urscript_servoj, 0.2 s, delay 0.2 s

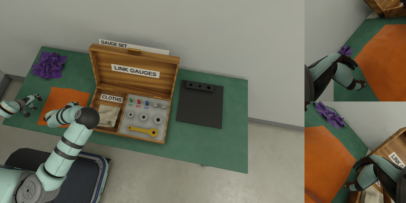R joints 103 47 -113 125 63 -76 140, 430 -98 90, 0 1 -100, 100 1 0, 44, tips 13 11 105, 18 68 105, 3 68 106. L joints 73 57 -82 128 66 -95 123, 429 133 90, 0 0 -100, -100 0 0, 44, tips 13 -11 104, 18 -68 105, 3 -68 105. Torso joints 296. Base. Camera 196 -626 1107, 35 7 -93, 20 -98 0
servoj([1.7938, 0.8289, -1.9768, 2.1849, 1.1020, -1.3250, 2.4386]) # right
rq_move(116) # right
set_thumb([0.013, 0.011, 0.105]) # right
set_index([0.018, 0.068, 0.105]) # right
set_middle([0.003, 0.068, 0.106]) # right
servoj([1.2692, 1.0006, -1.4244, 2.2382, 1.1471, -1.6602, 2.1547]) # left
rq_move(115) # left
set_thumb([0.013, -0.011, 0.104]) # left
set_index([0.018, -0.068, 0.105]) # left
set_middle([0.003, -0.068, 0.105]) # left
set_torso([0.296])
set_base([0.000, 0.000, 0.0000])

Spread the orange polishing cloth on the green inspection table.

servoj([1.7339, 0.7857, -2.0001, 2.0928, 1.0307, -1.2732, 2.4218]) # right
rq_move(115) # right
servoj([1.2144, 0.9615, -1.4397, 2.1459, 1.0543, -1.5868, 2.0997]) # left
rq_move(114) # left
